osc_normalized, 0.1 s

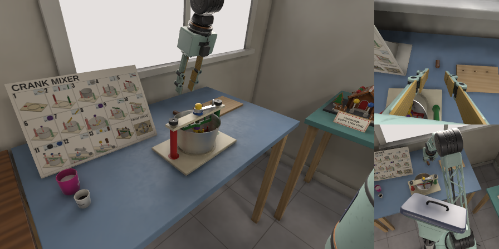R 771 249 175, 27 8 -96, 25 -97 -1, 56. Base. Camera -10 607 488, 78 -37 -51, -41 -91 3

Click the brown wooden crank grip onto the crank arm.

[0.070, 0.013, -0.116, 0.011, -0.059, 0.041, 0.36, 0.000, 0.000, 0.000]
